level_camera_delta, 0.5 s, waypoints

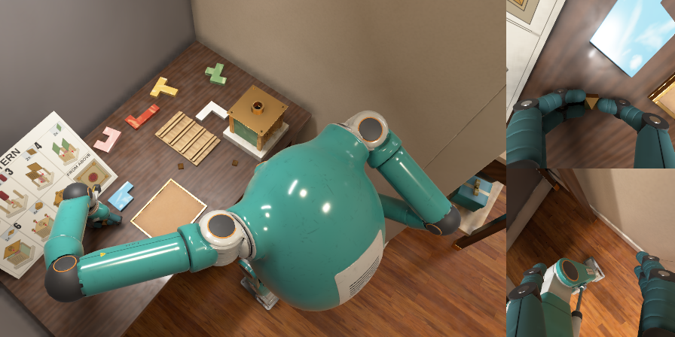R 335 1435 553, -26 91 31, 96 23 15, 126, tips 0 -75 146, 12 74 147, -12 74 147. L -442 1209 382, 0 100 -1, 100 0 -5, 15, tips 0 18 130, 12 -14 131, -12 -14 131. Base. Camera 2012, 2 90 43, 100 -3 0

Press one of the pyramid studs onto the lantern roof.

R500500500t500500500i500500500m500500500 L500487500500500500485t500481489i500515492m500515492
